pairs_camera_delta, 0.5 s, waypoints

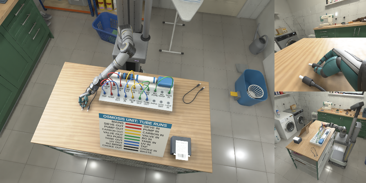R -401 106 1261, -7 98 18, -99 -8 7, 1, tips 13 30 103, 13 50 104, 5 37 54. Base. Camera 1191, 2 -45 -89

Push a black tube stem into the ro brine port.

position x=-6 y=-7 z=+0 rotation rx=+3.2 ry=-0.2 rz=-0.4 grip=-1 thumb thumb_x=+2 thumb_y=+18 thumb_z=-7 index index_x=+3 index_y=-18 index_z=-7 middle middle_x=+0 middle_y=+1 middle_z=-1 | base forward=+0 left=+0 turn_left=+0.0
